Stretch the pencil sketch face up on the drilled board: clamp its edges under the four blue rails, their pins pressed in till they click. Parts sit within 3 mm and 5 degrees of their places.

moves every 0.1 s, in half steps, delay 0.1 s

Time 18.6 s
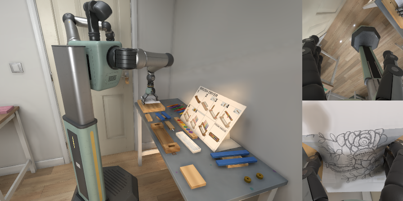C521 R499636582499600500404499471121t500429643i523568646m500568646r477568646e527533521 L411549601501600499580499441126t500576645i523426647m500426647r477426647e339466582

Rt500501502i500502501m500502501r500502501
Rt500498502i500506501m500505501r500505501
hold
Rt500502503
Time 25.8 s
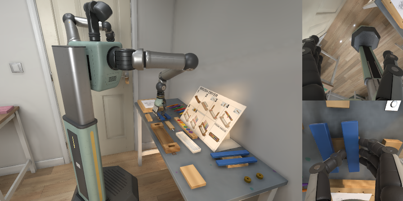C521 R519639521500600500409500460023t500479645i523520646m500520647r477520647e553529468 L412549601501600499580499441126t500576645i523426647m500426647r477426647e339466582

Ri500492498
hold
R499488498
R499466498
R498444505500504500500e501466497 Le504498503
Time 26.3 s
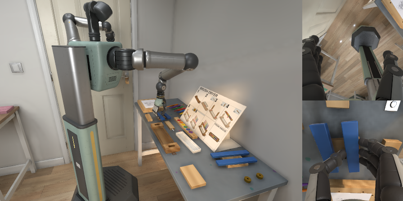C521 R519639521500600500409500460023t500479645i523519646m500519646r477520646e553529468 L412549601501600499580499441126t500576645i523426647m500426647r477426647e339466582

R493430514500514500500e500458504
R487438533500528500500
R478460561500542500500
R473480579500552500500
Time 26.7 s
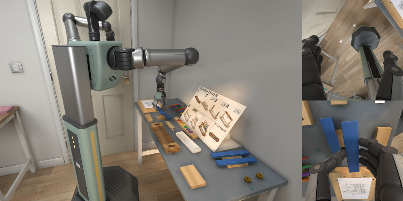C521 R518626525500600500404500470023t500479645i523519646m500519646r477520646e553521469 L412549601501600499580499441126t500576645i523426647m500426647r477426647e339466582

R471492584498554501500
R470498583500554500500
R470498581500554500500
R470498581500554500500e465506581
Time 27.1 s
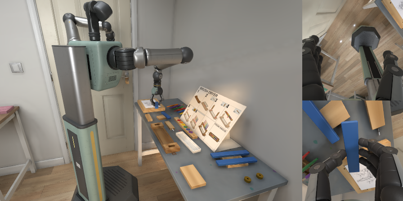C521 R513623541500600500400500505023t500479645i523519646m500519646r477520646e549522488 L412549601500600499580499441126t500576645i523426647m500426647r477426647e339466582

R470498583502554499500e464508574
R470498585503556501500e459498572
R470498583501554502500e453490573
R472496582500554500500e449498570
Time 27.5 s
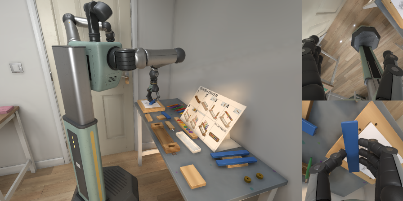C521 R506623559500600500411500545023t500479645i523519646m500519646r477520646e541523505 L411549601501600499580499441126t500576645i523426647m500426647r477426647e339466582

R471498580500554500500e444498569
R471498580500554500500e439500567
R474496581502552499500e439506562
R475500574502548499500e440516555
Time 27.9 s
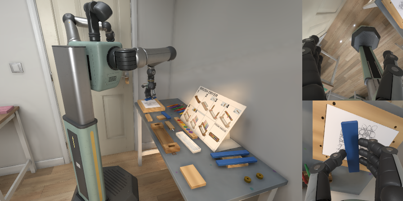C521 R500623581500600499441501581023t500479645i523519646m500519646r477520646e528522520 L411549601501600499580499441126t500576645i523426647m500426647r477426647e339466582

R477500564502542499500e442506550
R482508546500530500500e445508539
R490512531503516501500e465508528
R495516513503506501500e478514515 Le505500502
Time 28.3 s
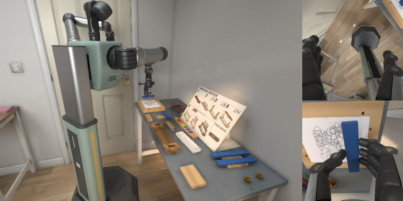C521 R495624595500600499469501595023t500479645i523519646m500519646r477520646e515524531 L411549601501600499580499441126t500576645i523426647m500426647r477426647e339465582

R500508504
hold
hold
hold
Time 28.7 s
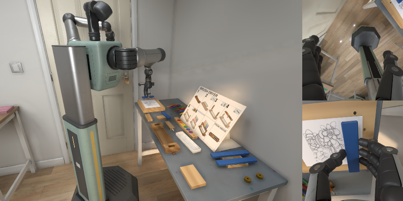C521 R494626598500600500471500596023t500479645i523519646m500519646r477520646e513525532 L411549601501600499580499441126t500576645i523426647m500426647r477426647e339465582

hold
hold
R500500496
hold
R500498496
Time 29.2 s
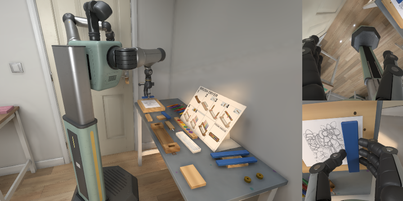C521 R494626598500600500471500596023t500479645i523519646m500519646r477520646e513525532 L411549601501600499580499441126t500576645i523426647m500426647r477426647e339465582

hold
hold
R498502519500502500500
R496508537
R493516537
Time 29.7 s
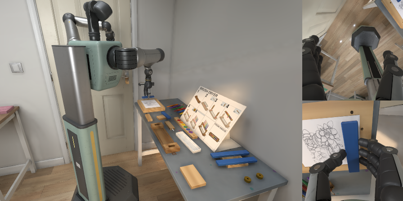C521 R494627600500600500472500596023t500479645i523519646m500519646r477520646e511526533 L411549601501600499580499441126t500576645i523426647m500426647r477426647e339465582

R496520529
R499518512500500500500
R500514500
R502510495
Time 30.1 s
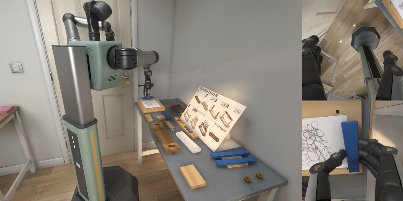C521 R493631606500600499472500596023t500479645i523519646m500519646r477520646e502530538 L411549601501600499581499441126t500576645i523426647m500426647r477426647e339465582

R502510495
R500512496
R498512496
hold
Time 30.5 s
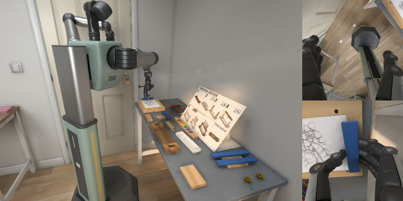C521 R493634606500600500472500596023t500479645i523519646m500519646r477520646e501532538 L411549601501600499580499441126t500576645i523426647m500426647r477426647e339465582

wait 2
Rt500514495i500491497r500493498
hold
Rt500507498i500495499m500496499r500497499
Rt500501500i500500501m500500501r500499500
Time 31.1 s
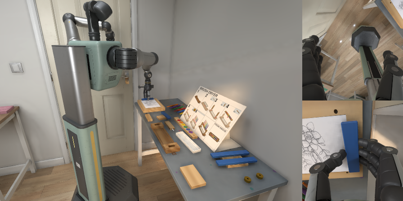C521 R493635606500600500472500596023t500479645i523519646m500519646r477520646e501533538 L411549601501600499580499441126t500576645i523426647m500426647r477426647e339465582

Rt500499500i500501500m500501500r500501500
hold
Rt500499499i500501499m500501499r500501499
Ri500501500m500501500r500501500
Rt500496500i500504500m500504500r500504500
hold
Rt500498500
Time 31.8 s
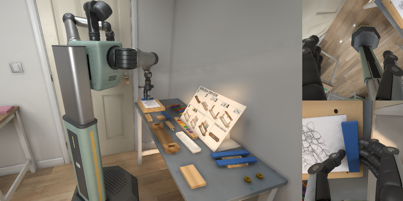C521 R493635606500600500472500596027t500476644i523521647m500522646r477522646e501533538 L411549601501600499580499441126t500576645i523426647m500426647r477426647e339465582

Rt500499500i500502500
R501494497t500499500
R501488497
R500482496
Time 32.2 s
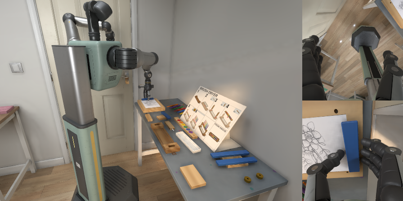C521 R493634606500600500472500596034t500473645i523525647m500525647r477525646e501533538 L411549601501600499580499441126t500576645i523426647m500426647r477426647e339465582

R499478494
R503482488
R506488480
R508494474
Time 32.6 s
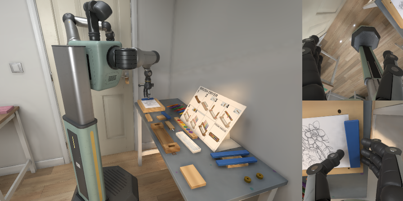C521 R493631605500600500472500596034t500473645i523526647m500525647r477525646e503530537 L411549601501600499580499441126t500576645i523426647m500426647r477426647e339465582

R509500472
R507506477
R503508488
R500510496
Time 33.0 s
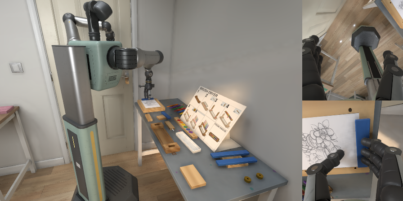C521 R495631600500600500472500596034t500473645i523526647m500525647r477525646e510529534 L411549601501600499580499441126t500576645i523426647m500426647r477426647e339465582

R498514496
R500518496
R499522494m500502501r500502501
R501526493
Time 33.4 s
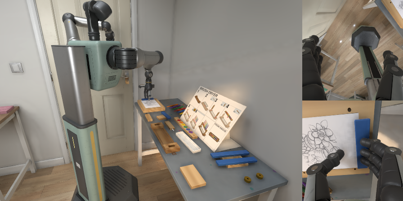C521 R495632601500600501472499596032t500473645i523524646m500523645r477524645e510530534 L411549601501600499580499441126t500576645i523426647m500426647r477426647e339465582

Ri500503502m500504502r500504502
Ri500504502m500505502
Rm500506503r500505503
Ri500505503r500506503
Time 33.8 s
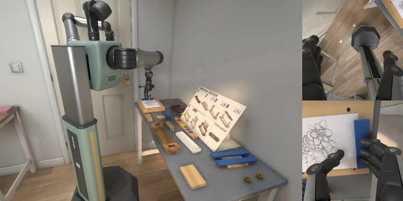C521 R495632601499600502472498596031t500473645i523523645m500522645r477523645e510531534 L411549601501600499580499441126t500576645i523426647m500426647r477426647e339465582

R500526491i500506503m500507503
R500530491m500508503r500507503
R500534491i500506503r500507503
R500538491i500507503m500509503r500508503
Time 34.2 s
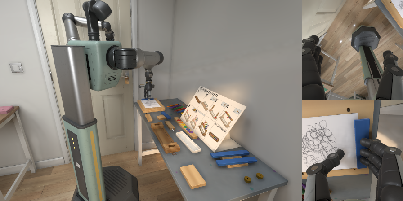C521 R495633601499600503472497596032t500473645i523523646m500523645r477523646e510531534 L411549601501600499580499441126t500576645i523426647m500426647r477426647e339465582

hold
Ri500508504m500510504r500509504
Ri500509504m500511504r500510504
Rr500511504
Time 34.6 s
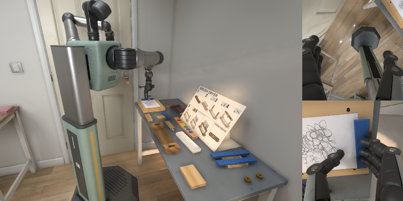C521 R495633601499600503472496596031t500473645i523523646m500522646r477522646e510531533 L411549601501600499580499441126t500576645i523426647m500426647r477426647e339465583

R500540491i500510504m500513504
R500528491i500511504r500512504
R500506491m500514504r500513504
R505480487i500511503m500513503r500512503e498478505
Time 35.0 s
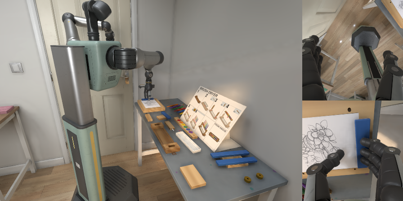C521 R495632600499600503472497596032t500473645i523524647m500524647r477524647e511531533 L411549600501600499580499441126t500576645i523426647m500426647r477426647e339465582

R511452477i500508501
R526442448t500499500i500498498m500498498r500499499
R545462412499502498500i500494497m500493497r500493497
R560484392i500494498m500492498
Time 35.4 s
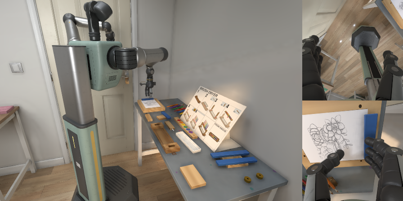C521 R499624593500600500472500596042t500473645i523531648m500533648r477533649e517524529 L411550602501600499581499441126t500576645i523426647m500426647r477426647e339466582

R563496390500502500500m500495499r500495498e584486416
R562500393498502501500e573488415
R559500397498502501500e565492412
R560500392e560494403
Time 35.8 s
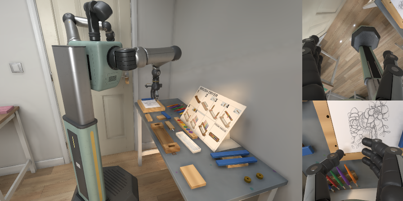C521 R511623572500600500474500596037t500472645i523527647m500527647r477527646e537520510 L412549601501600499580499441126t500576645i523426647m500426647r477426647e339466582

R558500393500504500500e552494400
R559498390
R558498393
R557502391498502501500
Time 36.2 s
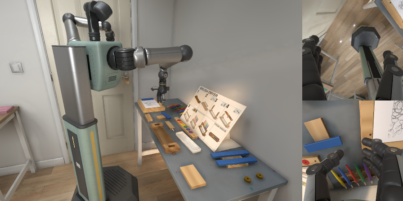C521 R525623546500600501476499597037t500472645i523527647m500527647r477527646e549519487 L411549601501600499580499441126t500576645i523426647m500426647r477426647e339466582

R556500389e521498386
R552498391499502498500e511496388
R549500388499502498500
R548500387500502500500
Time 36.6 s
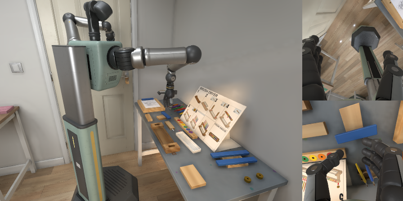C521 R537623522500600500477500597037t500472645i523527647m500527647r477527646e554519461 L412549601501600499580499441126t500576645i523426647m500426647r477426647e339466582

R545498386500504500500
R544498386
R540500384497502499500
R538500385
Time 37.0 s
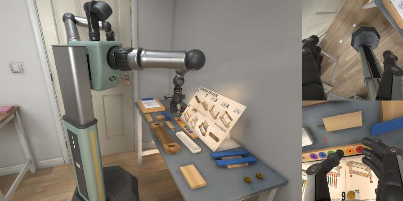C521 R547623496500600501479499598037t500472645i523527647m500527647r477527646e550523432 L412549601501600499580499441126t500576645i523426647m500426647r477426647e339466582

R536498384499502498500
R531498383
R528500383500502500500
R528502381500504500500e436498422
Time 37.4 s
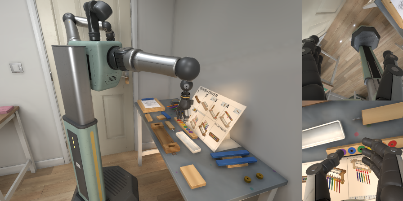C521 R555623471500600501480499598037t500472645i523527647m500527647r477527646e537529407 L412549601501600499580499441126t500576645i523426647m500426647r477426647e339466582

R527500383e441472437
R529498380497502499500e447456448 Le502498504
R533498383e450462460
R535502386499502498500
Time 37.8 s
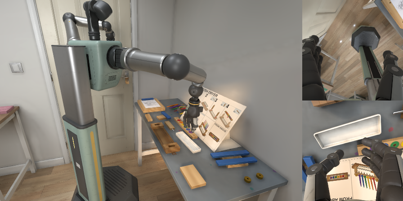C521 R562623444499600500482500598037t500472645i523527647m500527647r477527646e523525391 L412549601500600499580499441126t500576645i523426647m500426647r477426647e339465583

R537504387
R544508388500504500500
R551512396
R555514414499502498500e509504505
